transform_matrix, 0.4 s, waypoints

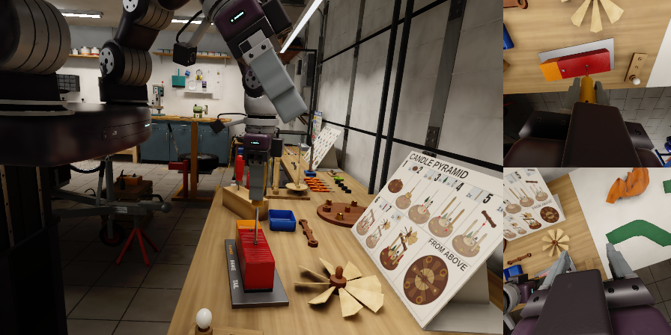R 439 -263 380, 56 -10 -82, -18 -98 0, 70. L 412 -35 202, 1 -1 -100, -23 -97 0, 27. Base. Camera 388 -634 386, 1 98 -22, 100 0 5
right matrix: 0.811 -0.182 0.556 0.439 -0.150 -0.983 -0.104 -0.263 0.565 0.001 -0.825 0.380; gripper: 0.070
left matrix: 0.972 -0.234 0.012 0.412 -0.234 -0.972 -0.007 -0.035 0.013 0.004 -1.000 0.202; gripper: 0.027
base: 0.000 0.000 0.000

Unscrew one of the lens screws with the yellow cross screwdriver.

right matrix: 0.806 -0.186 0.562 0.439 -0.148 -0.983 -0.113 -0.262 0.573 0.008 -0.820 0.380
left matrix: 0.781 0.624 0.004 0.412 0.624 -0.781 -0.006 -0.034 -0.001 0.007 -1.000 0.201; gripper: 0.000
base: 0.001 0.000 0.001
